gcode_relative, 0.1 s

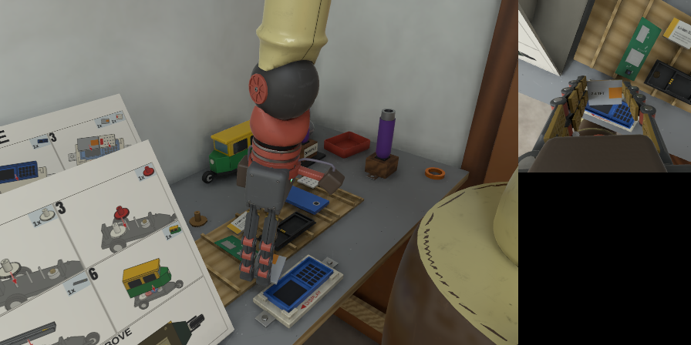R 351 182 70, 10 8 -99, 61 -79 0, 58. Camera -45 452 492, 72 -49 -49, -58 -82 -3

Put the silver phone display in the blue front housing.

G91 G1 X-9.3 Y-4.8 Z-1.7 A0.2 B-0.3 C-7.1 S53.5
